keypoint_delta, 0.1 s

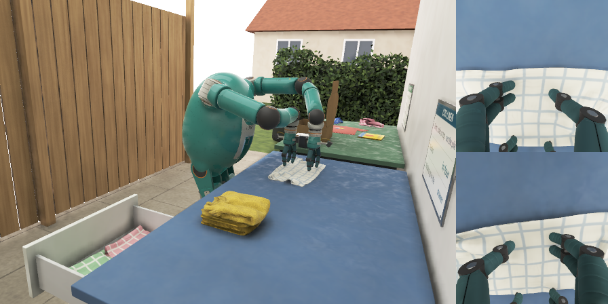R 315 430 1472, 0 100 0, 54 0 84, 54, tips 0 -36 146, 12 35 147, -12 35 146. L 418 429 1407, 3 100 0, -56 2 -83, 53, tips 0 36 145, 12 -35 146, -12 -35 147. Base. Camera 1290, 1 26 97, 100 -4 0

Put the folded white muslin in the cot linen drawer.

R499517500503500505498500497t500500500i500500500m500500500 L497517500497500497502500504t500500500i500500500m500500500
